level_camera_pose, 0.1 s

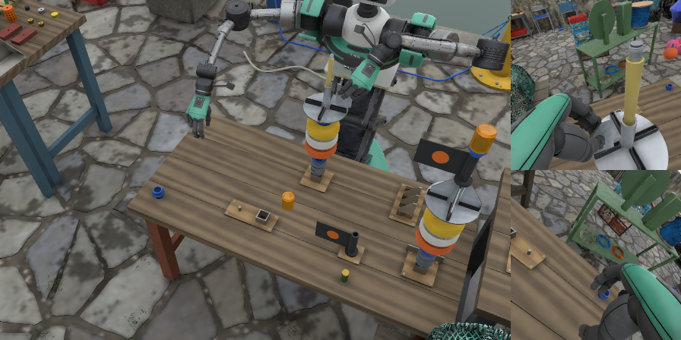R -218 1272 1310, 0 100 0, -36 0 -93, 54, tips 15 12 125, 24 81 125, 6 82 126, -10 40 66, -22 39 59. L 275 1039 1239, -40 90 19, 43 0 90, 0, tips 15 -41 124, 23 -54 125, 7 -54 125, -10 -42 56, -22 -42 51. Base. Camera 1523, -1 76 65, 100 2 0
R446818578500600500464500407054t500500500i500500500m500500500r500500500l500500500 L569760560460590519543500590000t500500500i500500500m500500500r500500500l500500500 B500500500

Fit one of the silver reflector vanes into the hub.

Rr500500499l501500499 Lt501489496i499506498m499507496r500501501l501501501
